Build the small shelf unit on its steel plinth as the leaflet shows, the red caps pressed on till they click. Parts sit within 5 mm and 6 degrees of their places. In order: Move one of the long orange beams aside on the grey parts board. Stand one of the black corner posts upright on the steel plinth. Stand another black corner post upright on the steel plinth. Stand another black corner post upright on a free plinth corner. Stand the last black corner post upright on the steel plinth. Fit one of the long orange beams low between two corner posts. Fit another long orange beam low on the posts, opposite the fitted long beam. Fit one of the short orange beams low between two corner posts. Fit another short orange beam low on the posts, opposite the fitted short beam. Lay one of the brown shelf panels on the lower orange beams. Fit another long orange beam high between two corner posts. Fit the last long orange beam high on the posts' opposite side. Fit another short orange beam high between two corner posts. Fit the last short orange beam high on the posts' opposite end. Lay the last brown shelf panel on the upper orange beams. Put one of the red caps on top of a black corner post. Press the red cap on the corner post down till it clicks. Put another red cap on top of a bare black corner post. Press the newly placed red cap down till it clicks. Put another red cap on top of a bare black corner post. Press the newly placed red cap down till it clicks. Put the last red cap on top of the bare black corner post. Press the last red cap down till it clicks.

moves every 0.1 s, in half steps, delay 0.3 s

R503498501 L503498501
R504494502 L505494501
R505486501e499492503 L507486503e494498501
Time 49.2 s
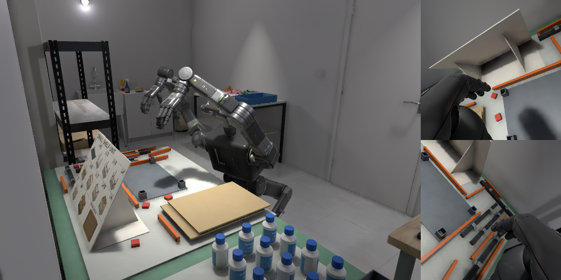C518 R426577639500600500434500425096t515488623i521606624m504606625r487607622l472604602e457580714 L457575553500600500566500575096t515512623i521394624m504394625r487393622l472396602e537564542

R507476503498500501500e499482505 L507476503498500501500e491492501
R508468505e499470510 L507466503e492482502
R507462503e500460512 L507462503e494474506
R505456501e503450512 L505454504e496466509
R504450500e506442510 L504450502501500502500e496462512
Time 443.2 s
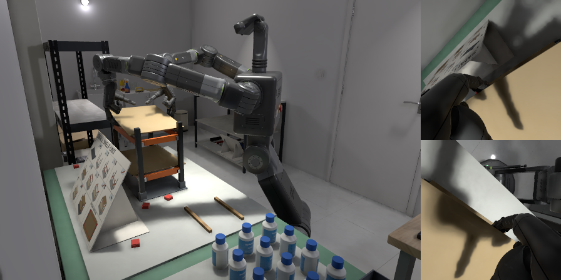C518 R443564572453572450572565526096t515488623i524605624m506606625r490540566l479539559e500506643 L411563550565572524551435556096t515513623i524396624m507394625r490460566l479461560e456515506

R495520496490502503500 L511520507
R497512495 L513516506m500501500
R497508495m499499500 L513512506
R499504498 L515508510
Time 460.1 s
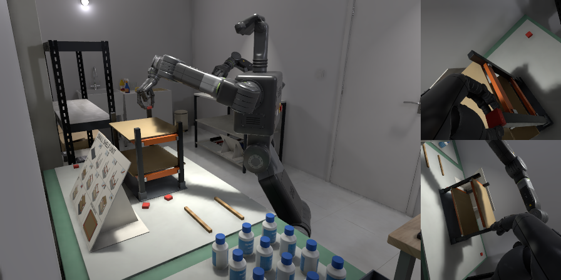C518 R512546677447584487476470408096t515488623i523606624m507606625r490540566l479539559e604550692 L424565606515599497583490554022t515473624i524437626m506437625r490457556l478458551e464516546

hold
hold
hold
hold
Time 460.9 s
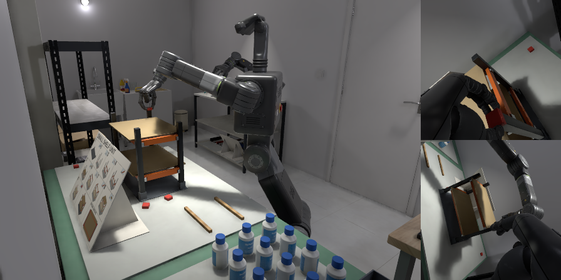C518 R512546677447584487476470408096t515488623i523606624m507606625r490540566l479539559e604550692 L424567606500600500584500554022t515473624i524437626m506437625r490457556l478458551e463513542

Lt500502500i500498500m500498500
Lt500502500i500497500m500497500
Lt500504500i500494500m500495500r500501501l500501501
Lt500502500r500501502
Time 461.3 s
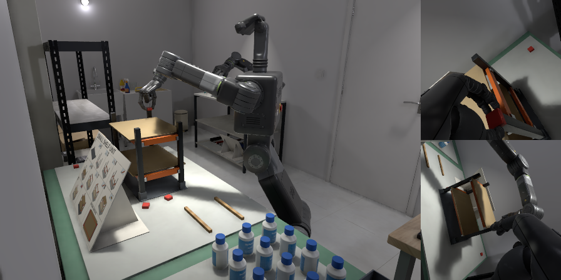C518 R513546677447584487476470408096t515488623i523606624m507606625r490540566l479539559e604550692 L424567606500600500584500554025t515475625i524435626m506435625r490457556l478458551e463513542

Lt501500500m500497500r500502506l501502505
Lt500499500r500501504l501501504
L500496496l501502504
L500490496r500502503l500500504
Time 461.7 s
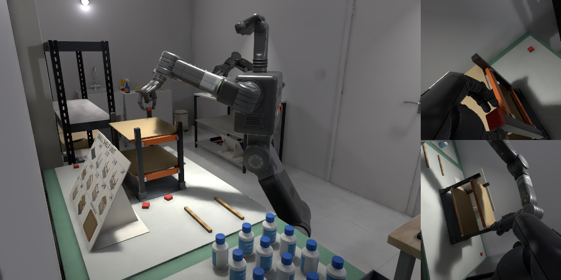C518 R512546677447584487476470408096t515488623i523606624m507606625r490540566l479539559e604550692 L424567606500600500584500554033t515478625i524430626m506431626r490458557l478459552e463513542

L498484497t500499500r500502503
L499478498r500501503
L498478497l501500501
L492484491r500499501
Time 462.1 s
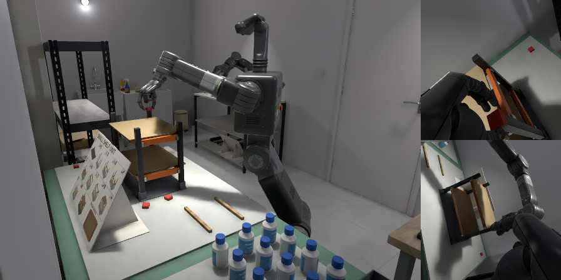C518 R512546677447584487476470408096t515488623i523606624m507606625r490540566l479539559e604550692 L424566606500600500584500554033t515477625i524429626m506430626r490460562l478461558e463513542

L485492483r500499501
L481498481r500499501
L482502483r500500501
L488508488r500500501
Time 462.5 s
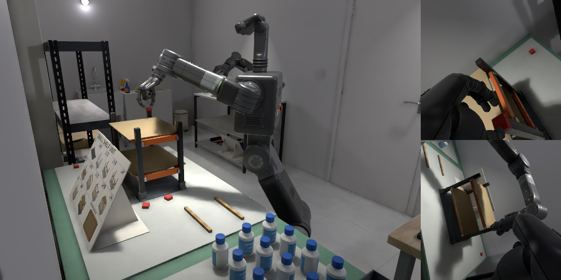C518 R513546677447584487476470408096t515488623i523606624m507606625r490540566l479539559e604550692 L423563605500600500584500554032t515477625i524429626m506430626r490460565l479461559e463511542

L495512496
L502514499
L503516498
L501520497t500501500
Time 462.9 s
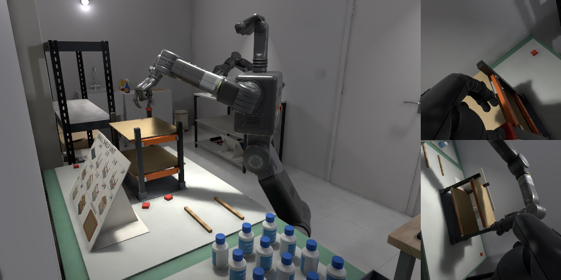C518 R512546677447584487476470408096t515488623i523606624m507606625r490540566l479539559e604550692 L420564603500600500584500554032t515477625i524429626m506430626r490460566l479461559e462512540

L498524497
hold
Lt500503501
L499512498
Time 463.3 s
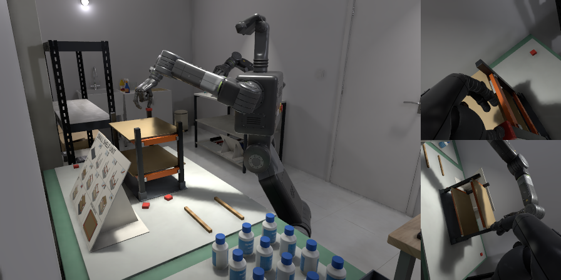C518 R513546677447584487476470408096t515488623i523606624m507606625r490540566l479539559e604550692 L420564603500600501584500554031t515475624i524429626m506430626r490460566l479461559e462512540

L499504498t499503501
L502496499t499503501
L505490501
L514490508
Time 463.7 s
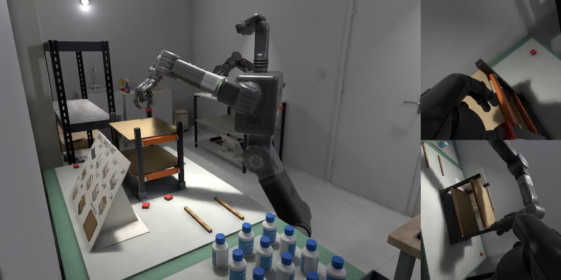C518 R513546677447584487476470408096t515488623i523606624m507606625r490540566l479539559e604550692 L420564603501600501584499554031t516476624i524429626m506430626r490460566l479461559e462512539

L521492511t500499500
L521498511
L517502509
L509510504
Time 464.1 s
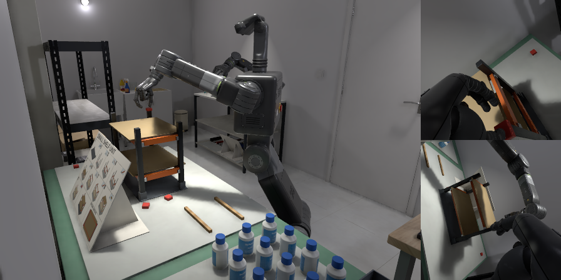C518 R512546677447584487476470408096t515488623i523606624m507606625r490540566l479539559e604550692 L421563604500600500584500554034t515478625i524429626m506430626r490460566l479461559e463511540

L504518500
L501520497
L501518497
L501510497
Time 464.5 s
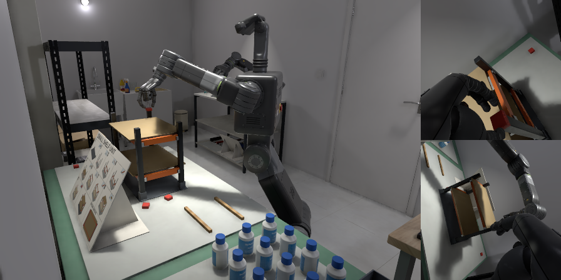C518 R513546677447584487476470408096t515488623i523606624m507606625r490540566l479539559e604550692 L424565606500600500584500554033t515477625i524429626m506430626r490460566l479461559e463512542

hold
hold
hold
hold
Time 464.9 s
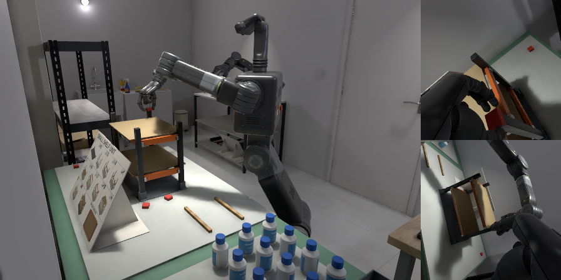C518 R512546677447584487476470408096t515488623i523606624m507606625r490540566l479539559e604550692 L424568606500600500584500554033t515477625i524429626m506430626r490460566l479461559e463513542

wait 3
Lt500493500i500507500m500506500
hold
Lt500493500i500507500m500506500
Lt500500499i499502499m500506499
Lt500494498i499504499m500502499
Lt501491498m500502499r500500497l500500498
Lt501490498m500501499
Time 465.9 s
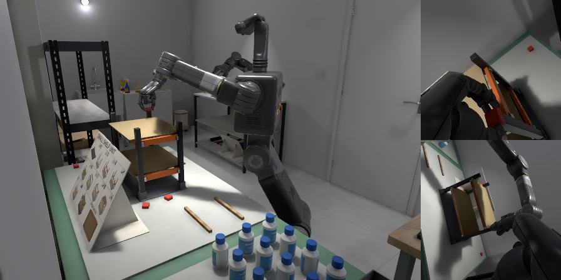C518 R513546677447584487476470408096t515488623i523606624m507606625r490540566l479539559e604550692 L424568606500600500584500554024t515473625i524435626m506435626r490460566l479461559e463513542

Lr500500497l500500497
L501496497t501493499m500503499r500500497
L501492497l501499498
L501490497
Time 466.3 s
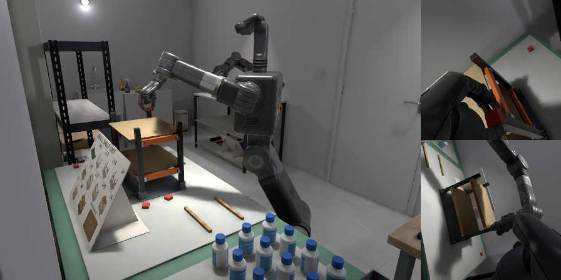C518 R512546677447584487476470408096t515488623i523606624m507606625r490540566l479539559e604550692 L424568606500600500584500554022t515473625i524435626m506435626r490460564l479461558e463513542

Lt500492498r500499498l500499498
hold
hold
Lt500496499i500502499m500501499
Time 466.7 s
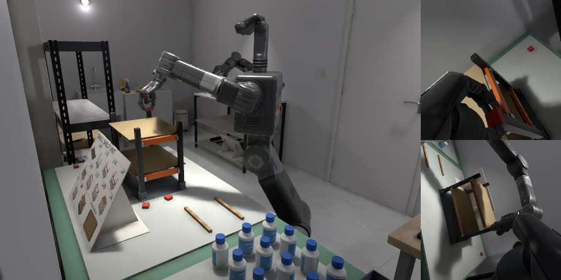C518 R512546677447584487476470408096t515488623i523606624m507606625r490540566l479539559e604550692 L424568606500600500584500554023t515473625i524435626m506435626r490460561l479460555e463513542

L502492496t500501500i500501500m500501500r500500501l500500501
Li500499500m500499500
L502494496t500502500i500498500m500498500
Lt500502500i500497500m500497500l501500500
L501498497t500503500i500497500m500497500
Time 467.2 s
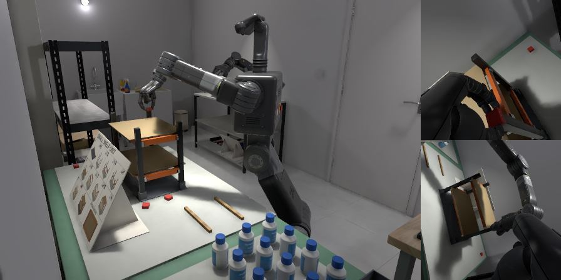C518 R512546677447584487476470408096t515488623i523606624m507606625r490540566l479539559e604550692 L424567606500600500584500554024t515474625i524435626m506435626r490460560l478459554e463513542

Lt500507500i500492500m500492500r500500502l500500501
Lt500508499i500491499m500491499l500502503
Lt500506499
Lm500497500r500500502l501501503
